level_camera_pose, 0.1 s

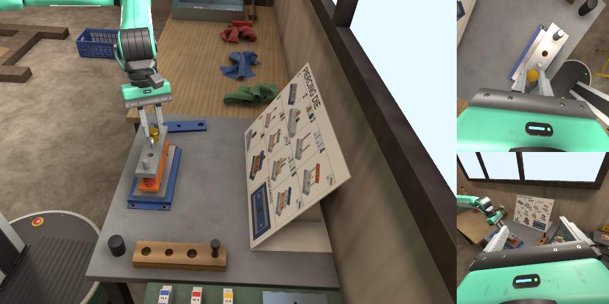R -311 259 238, 83 15 53, 55 -11 -83, 110. L -163 525 623, 12 95 -28, -93 0 -38, 25. Camera 671, 4 69 72, 100 -5 0
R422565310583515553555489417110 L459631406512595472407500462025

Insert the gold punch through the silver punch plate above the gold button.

L459635406512595472407500462000
